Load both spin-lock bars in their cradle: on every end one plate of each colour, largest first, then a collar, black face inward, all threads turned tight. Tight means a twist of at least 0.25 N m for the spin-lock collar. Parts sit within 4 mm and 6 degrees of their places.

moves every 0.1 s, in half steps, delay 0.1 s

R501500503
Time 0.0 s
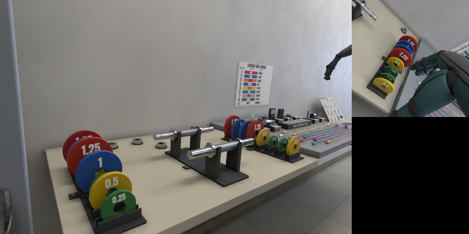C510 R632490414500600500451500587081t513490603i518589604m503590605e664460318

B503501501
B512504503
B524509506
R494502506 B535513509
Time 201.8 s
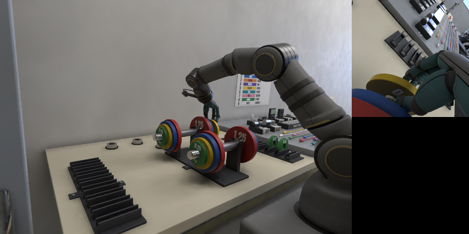C510 R539542468502600501579498561017t512524604i520554605m505554605e564484385

R506448502499494502500t501498500i500503500m500502500
R516452509493472510500
R522472514483446520500m500502500
R528492520478428526500t500497500i500503500m500503500
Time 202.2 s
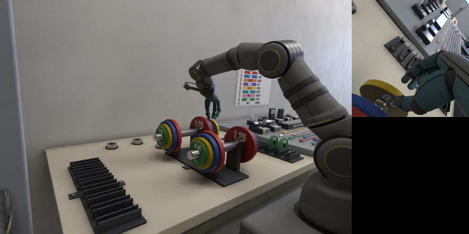C510 R541535469497600497569505572021t513522604i520556605m505556605e569481384

R528502520476422530500
R523510519478420531500t500497500i500503500m500503500
R518518516478420531500
R511526513477420532500t500498500i500502500m500502500
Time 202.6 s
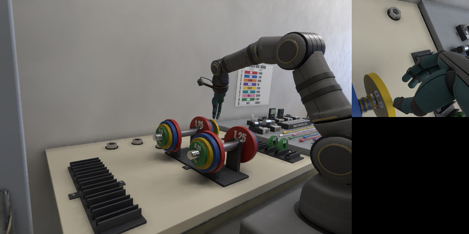C510 R545536471485596477524526594027t513520604i520559605m505559605e580477385

R504534508477420532500t500498500
R498538506477422532500
R496540502479426529500
R488542496485448521500
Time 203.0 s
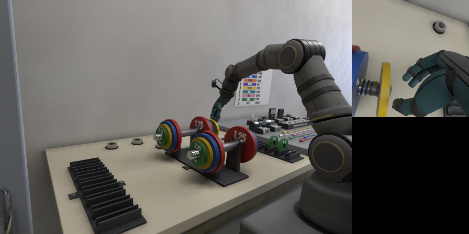C510 R545541471484589458478538590029t513518604i520560605m505560605e583480392

R481540489491472513500
R474528481
R470514476
R464502474
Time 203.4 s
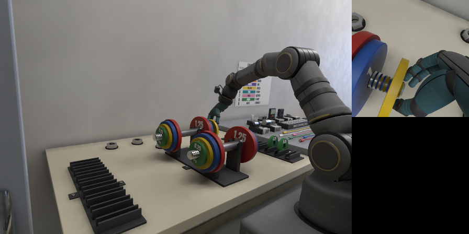C510 R542548469486586451460540582030t512518604i520560605m505560605e585484398

R467500474
R476500482
hold
hold
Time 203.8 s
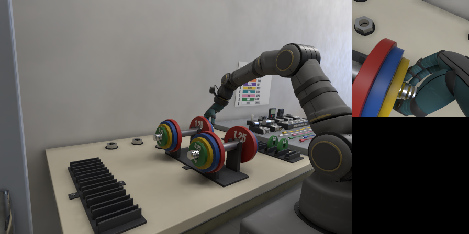C510 R537548465486586451460541582030t512518604i520560605m505561605e583482396

hold
R513478507
R531460515501498498500t501502500i500498500
R566458511512496494500t501505499m500497499
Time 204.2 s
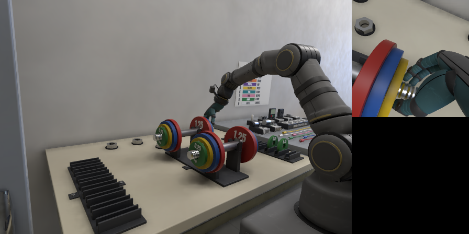C510 R538545466486586451460540582031t512518604i520560605m505563606e584482396

R600472498521492488500t501511498i500496499m500493498
R625490484530490482500t501506499i500499500m500494499
R637500478534488480500t500505499i500498499m500496499
R644508481534486483500t499497501i500500501m500500501
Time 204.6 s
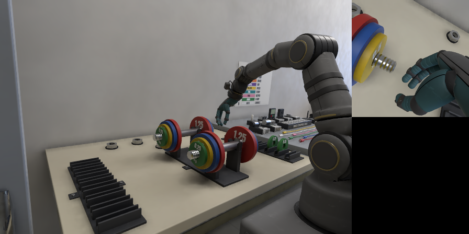C510 R559542465496594465458530586019t513526603i520558605m505557604e590475385

R645512487534482487500t499498501
R648514496531482491500t500506499i500497500m500497500
R645514504529482494500t500500501i500497500m500497500
R643516514527482500500t501505499i500496499m500497499
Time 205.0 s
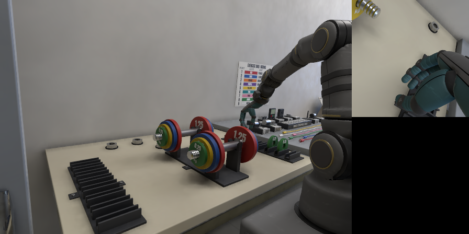C510 R583544464504599483451517586017t513527603i520556605m505556605e595472377

R637518522524482505500t500496501i500499500m500500501
R618518524519484508500
R591514521514488508500m500500501
R552508513
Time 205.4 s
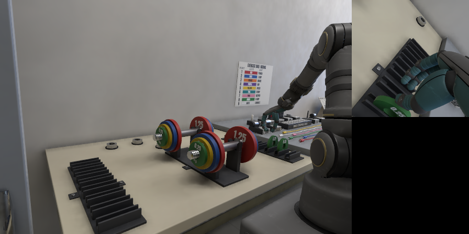C510 R606547468501600497442503582017t513525604i520554605m505555606e600473379

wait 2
R499500502500500500500
hold
R499502502
R500516500
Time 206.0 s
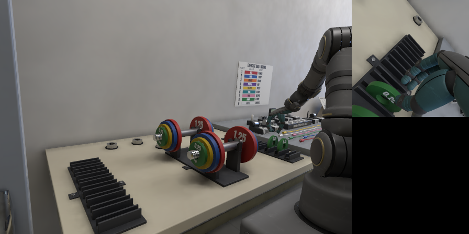C510 R610548469500600500441500581018t513524604i520554605m505554606e602474382

R500532500
R499542502
R497542500
R497530500
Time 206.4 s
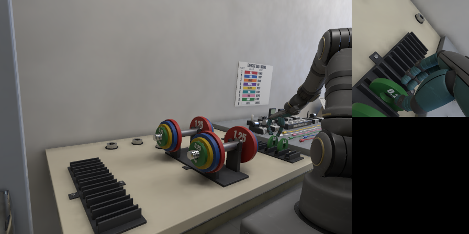C510 R611553469500600500441500581018t513524604i520554605m505554606e603474383

hold
hold
R500500500t500502500i500498500m500497499
Rt500504500i500496500m500494499
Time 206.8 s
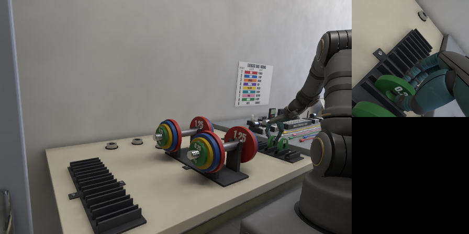C510 R610556469500600500441500581017t513524604i520554605m505554605e603475384

Rm500495500
Rt500504500i500496500m500496500
Rt500504500i500496500m500496500
Rt500504500i500496500m500495500
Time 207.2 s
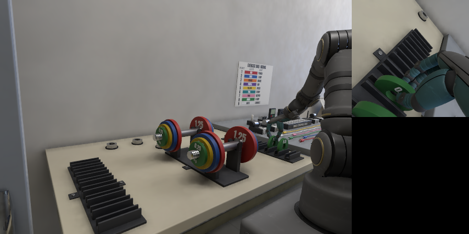C510 R610556469500600500441500581008t513528604i520549605m505549605e603475384

Rt500499500i500496500m500500499
Rt500504499i500499500m500498499
Rt501513496i499496498m499495497
Rt502521492i498493497m499491496
Rt502522491i498491496m499490495
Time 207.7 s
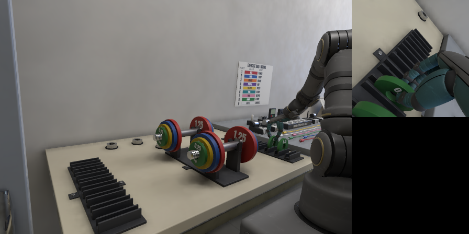C510 R610556469500600500441500581006t513529604i520548605m505548605e603475384

Ri498490496m500489495
hold
hold
hold
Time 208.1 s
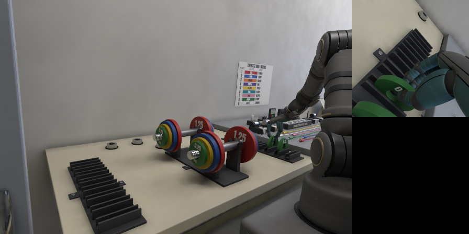C510 R610556469500600500441500581005t513531604i520548605m506548605e603475384

hold
R497500500
hold
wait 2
R500476500
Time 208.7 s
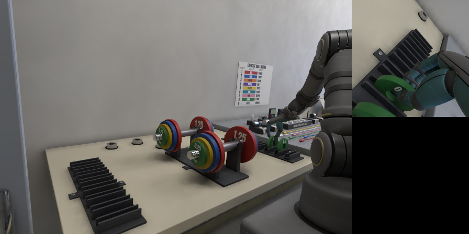C510 R610556469500600500441500581005t513531604i520548605m507548605e603475384

R496454499500502500500
R474438496500512500500
R442440488500524500500
R407450482500540500500
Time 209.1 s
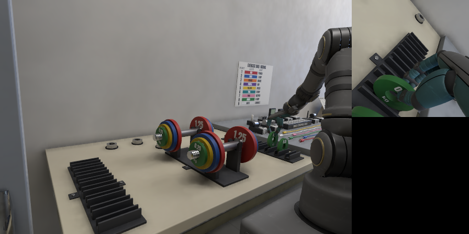C510 R608549469500600500444500583005t513531604i520548605m507548605e600473378

R388462478500552500500
R387476485500560500500
R399484493500564500500
R410490504500564500500
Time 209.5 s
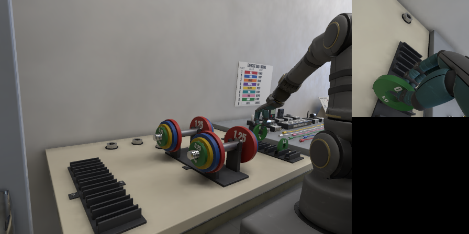C510 R589543465501600499474501596005t513531604i520548605m507548605e596470367

R417494512502564501500
R419498516502566501500
R420498519502570501500
R419498520503572500500
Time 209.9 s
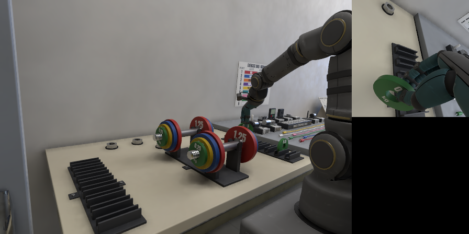C510 R573543467500600499513501599005t513531604i520548605m507548605e593471371

R419498520503572500500
R417500519503572500500
R417500519502570501500
R423502518500566500500
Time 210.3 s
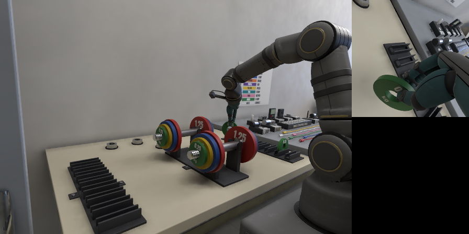C510 R560542470500600499551500586005t513531604i520548605m507548605e587474380

R429502516500560500500
R451500509500542500500t503520492m497488494
R475498504500522500500
hold
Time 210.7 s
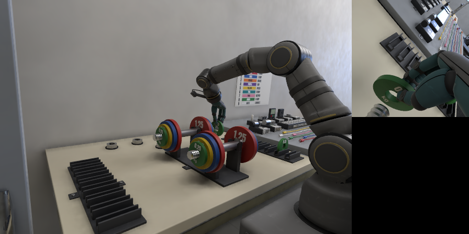C510 R547543473500600499579500562005t513531604i520548605m506548605e575483393

Rm500491495
hold
hold
hold
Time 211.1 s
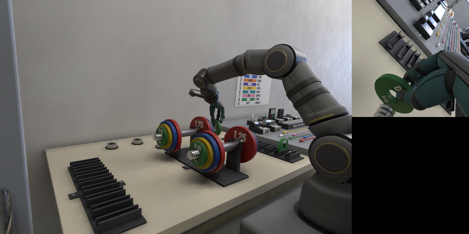C510 R546543473500600499581500559004t514530604i520548605m504546605e574484394

R503498500
Rt501520491
hold
R502498501
hold
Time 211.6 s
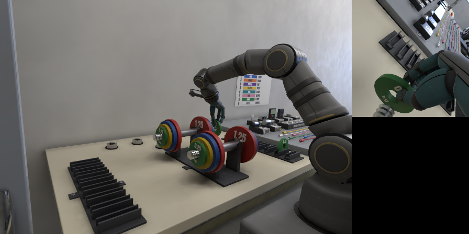C510 R546543473500600499580500559004t514530604i520548605m504547605e574484393

hold
R500498497501494498500t500520492
R496498495501488498500
R495498494501482498500
R495498494503482500500
